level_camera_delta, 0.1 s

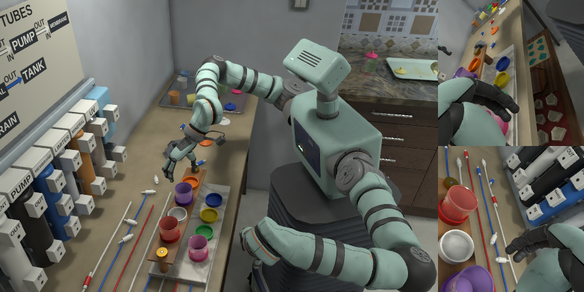R -109 678 795, 0 100 1, -87 1 -50, 62, tips 12 2 105, 20 77 106, 5 76 105. L 80 724 539, 0 100 0, 30 0 -95, 43, tips 13 -11 104, 20 -67 105, 5 -67 105. Base. Camera 1727, 0 59 81, 100 0 0

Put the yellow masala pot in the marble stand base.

R500488501t500500500i500501500m500500500 L499500500500500500501t500500500i500500500m499500500 B500500500
